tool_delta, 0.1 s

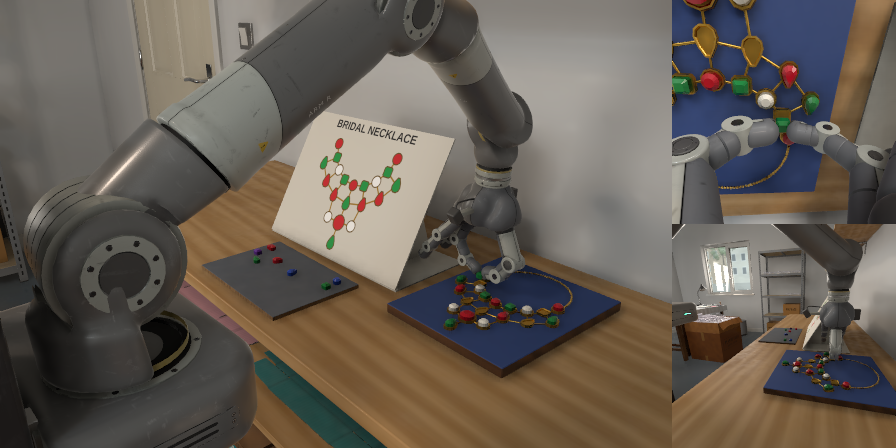R 247 483 982, -4 100 5, -59 -7 80, 7, tips 0 -17 158, 30 115 165, 0 13 160, -30 118 163. Camera 1324, -1 36 93, 100 3 0

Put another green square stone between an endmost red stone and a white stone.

R500500507499500500496t500502499i500500500m500497499r500499500
